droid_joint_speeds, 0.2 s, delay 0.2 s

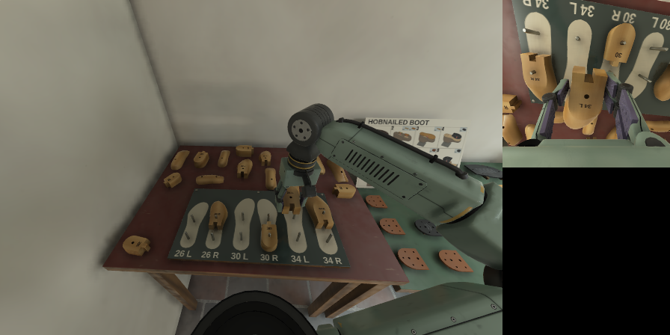R joints 84 103 -68 127 114 -98 41, 559 -100 948, 0 1 -100, -12 99 1, 58. Torso joints 614. Base. Camera 240 3 1352, 76 3 -65, 4 -100 0

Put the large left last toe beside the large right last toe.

[0.01, -0.06, -0.08, 0.04, -0.09, 0.04, 0.00, 0.59, 0.000, 0.000, 0.000, 0.00]
